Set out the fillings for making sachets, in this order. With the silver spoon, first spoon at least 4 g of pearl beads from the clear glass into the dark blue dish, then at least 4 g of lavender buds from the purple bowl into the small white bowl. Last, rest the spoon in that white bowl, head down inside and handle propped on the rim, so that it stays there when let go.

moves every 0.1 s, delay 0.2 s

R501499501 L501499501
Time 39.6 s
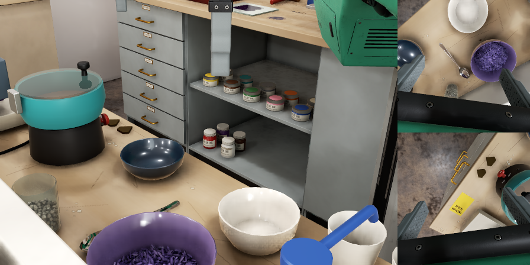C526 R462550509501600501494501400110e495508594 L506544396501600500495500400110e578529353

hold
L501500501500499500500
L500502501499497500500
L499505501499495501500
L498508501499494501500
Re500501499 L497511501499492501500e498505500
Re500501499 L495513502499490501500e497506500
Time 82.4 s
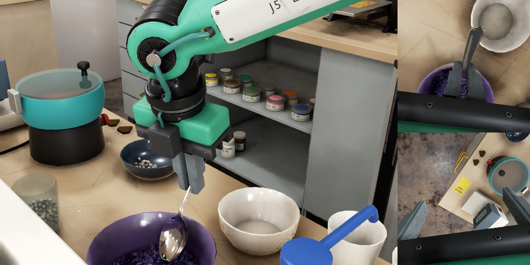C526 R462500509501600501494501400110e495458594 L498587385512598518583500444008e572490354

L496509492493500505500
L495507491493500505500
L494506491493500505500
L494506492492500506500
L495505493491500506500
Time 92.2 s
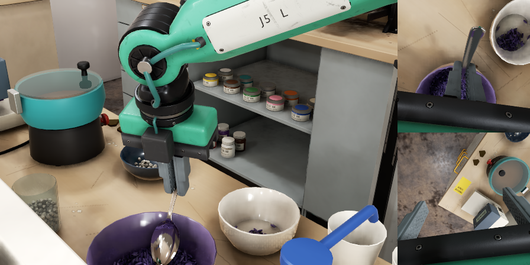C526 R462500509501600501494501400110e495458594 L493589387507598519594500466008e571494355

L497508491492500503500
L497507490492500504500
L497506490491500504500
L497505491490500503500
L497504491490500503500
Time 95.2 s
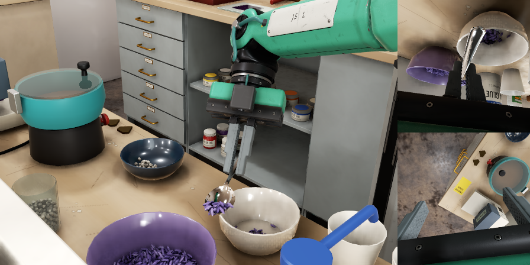C526 R462500509501600501494501400110e495458594 L514590403480579441595500468008e570513361

L527501521505499498500
L521500516504499498500
L512500509
L505500504501500500500
hold
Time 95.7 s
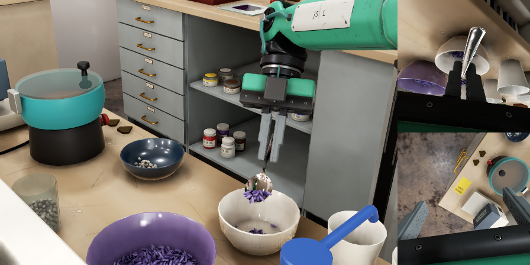C526 R462500509501600501494501400110e495458594 L528591413484584448595500469008e572515361

hold
hold
hold
L501498501500500500500
L501498501504500499500
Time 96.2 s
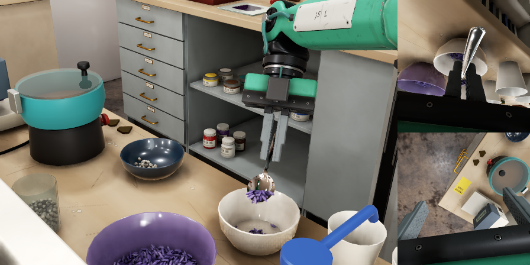C526 R462500509501600501494501400110e495458594 L528591413483584448595500469008e572515361

L500498501508500497500
L501498500513500496500
L501497500516500495500
L501495499518500494500
L500494499518500494500
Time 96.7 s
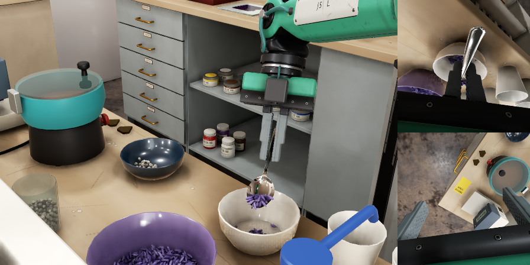C526 R462500509501600501494501400110e495458594 L528591413487590457595500469008e573509358

L500494498518501494500
L500494497518500494500
L500494497518500495500
L500494497518500495500
L500494496518500494500
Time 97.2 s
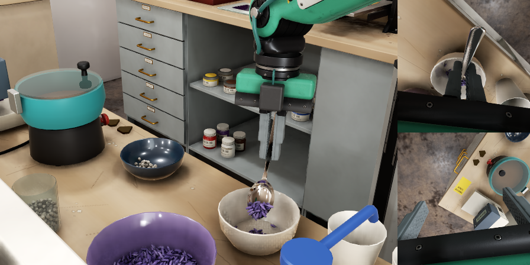C526 R462500509501600501494501400110e495458594 L527588412498600492595499469008e576486353

L499494495518500494500
L498493494518500494500
L498492492518500494500
L498491491518500495500
L498491489518500495500
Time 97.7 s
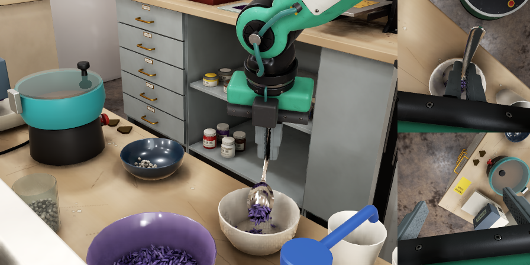C526 R462500509501600501494501400110e495458594 L526586408509596525595499469008e578472353

L497492488518500494500
L496493488518500494500
L497495488519500494500
L497496487518500494500
L496497486518500494500
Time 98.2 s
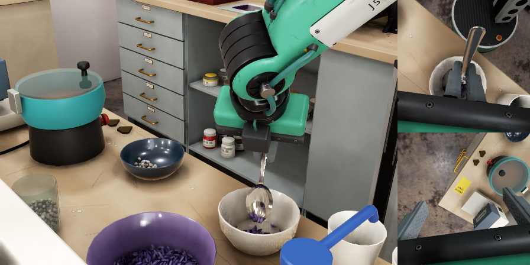C526 R462500509501600501494501400110e495458594 L524582401518582555595500469008e578471353

L496497487517501495500
L497496490514501496500
L498494493510500497500
L500495497
hold
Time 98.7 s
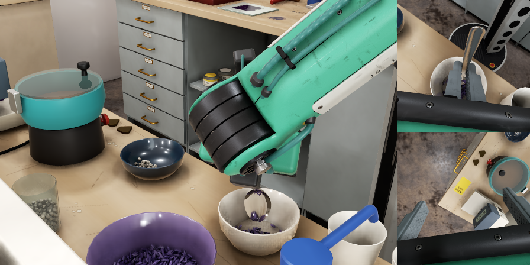C526 R462500509501600501494501400110e495458595 L521581394525560576595500469008e576482353

L502499501500500500500
hold
hold
hold
hold
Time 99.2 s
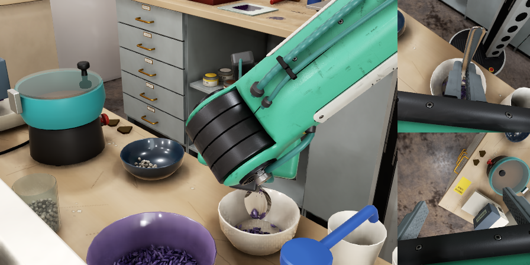C526 R462500509501600501494501400110e495458595 L521580394525557578595500469008e576484353

hold
hold
L502499504496500501500
L503499507492500503500
L505499510487500504500
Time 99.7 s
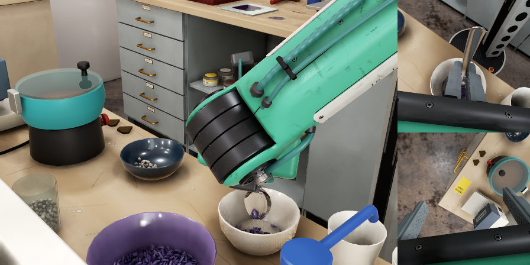C526 R462500509501600501494501400110e495458595 L521580394525558578595500469008e576484353

L506501512484500505500
L505502513483500506500
L505503513483500506500
L505504512483500505500
L505506511483500505500
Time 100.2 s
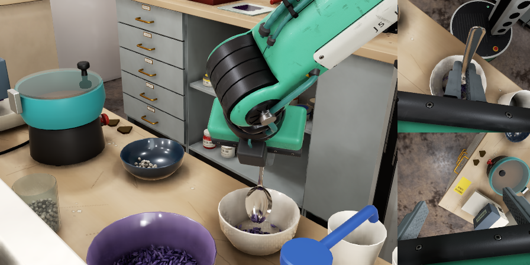C526 R462500509501600501494501400110e495458595 L523581399520578560595500469008e578474353

L504507511483500506500
L504507511483500506500
L504508510483500506500
L505510509482500506500
L504512509482500506500
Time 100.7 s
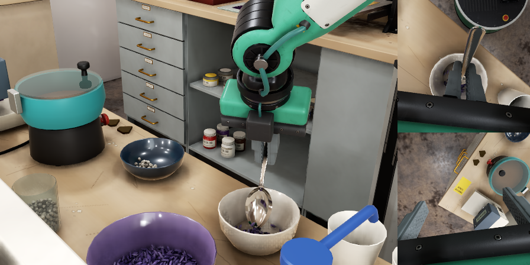C526 R462500509501600501494501400110e495458594 L525585405511594532595500469008e578469353

L503512507482500506500
L502513506482500506500
L502514505482499506500
L502514504483499506500
L501513503485500505500
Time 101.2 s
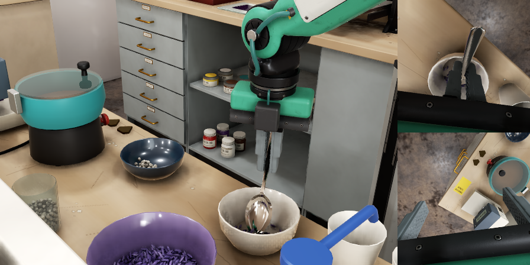C526 R462500509501600501494501400110e495458594 L526592408501600501595499469008e577480353

L501512503488500504500
L501511502490500503500
L501508501493500503500
L501505501496500502500
L502502501
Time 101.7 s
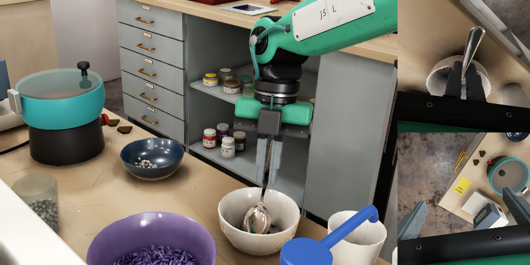C526 R462500509501600501494501400110e495458594 L526599409493597478595500469008e576498355

hold
hold
hold
hold
hold
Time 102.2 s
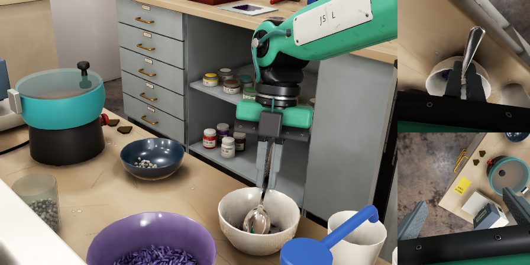C526 R462500509501600501494501400110e495458594 L527600409492597476595500469008e576501356

hold
hold
L501500501500500500519
hold
hold
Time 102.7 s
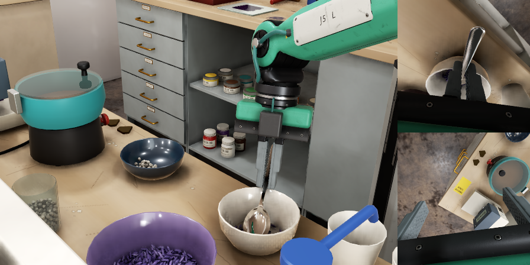C526 R462500509501600501494501400110e495458594 L527600409492597476595500469008e576501356

hold
L501498501
L501495501
L501492500500500500514
L501484500
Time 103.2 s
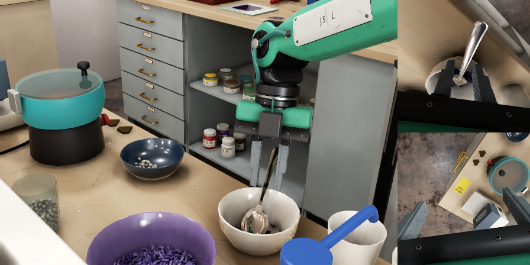C526 R462500509501600501494501400110e495458594 L527600409492597476595500469027e576501356

L501475500500500500526
L501465500
L501457500501500500500
L501454500503500499500
L501455499504500498500
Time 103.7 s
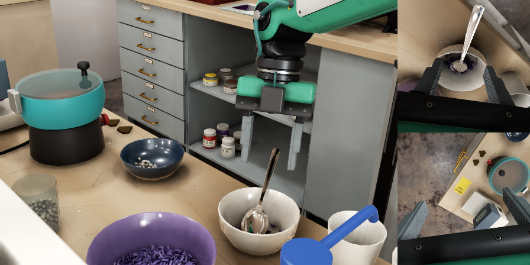C526 R462500509501600501494501400110e495458594 L526588409492597476595500469060e576493354

L500462499504500498500
L501472499504500499500
L501484500503500500500
L501494500
hold
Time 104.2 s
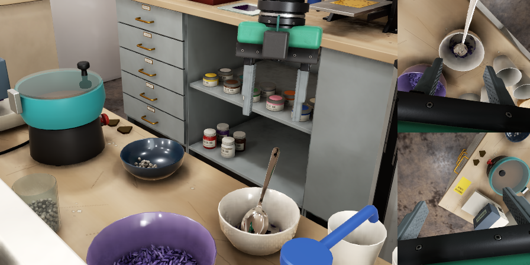C526 R462500509501600501494501400110e495458594 L526569408494598483595500469060e578471353

hold
L501499501
hold
hold
hold
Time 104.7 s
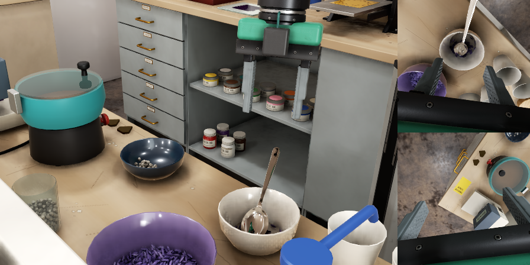C526 R462500509501600501494501400110e495458594 L526569408494598483595500469060e578469353

hold
hold
hold
hold
hold
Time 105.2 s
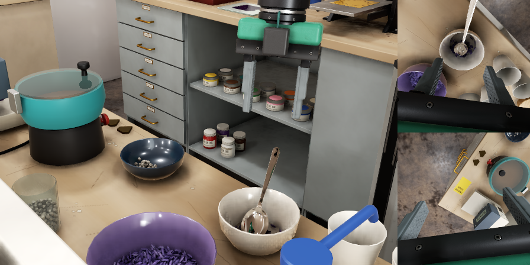C526 R462500509501600501494501400110e495458594 L526569408494598483595500469060e578469353

hold
hold
hold
hold
hold
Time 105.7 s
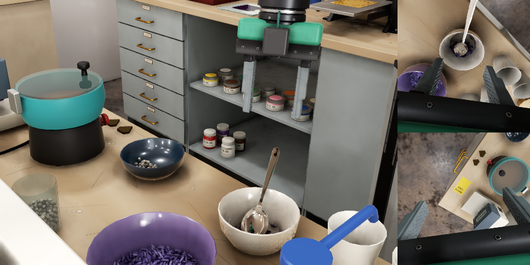C526 R462500509501600501494501400110e495458594 L526569408494598483595500469060e578469353

hold
hold
hold
hold
hold
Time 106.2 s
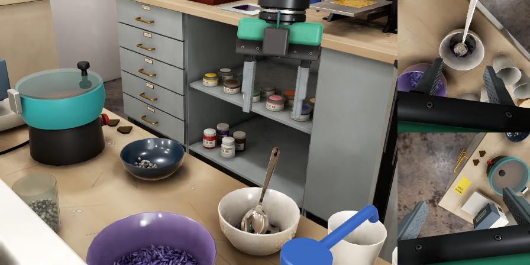C526 R462500509501600501494501400110e495458594 L526569408494598483595500469060e578469353

done
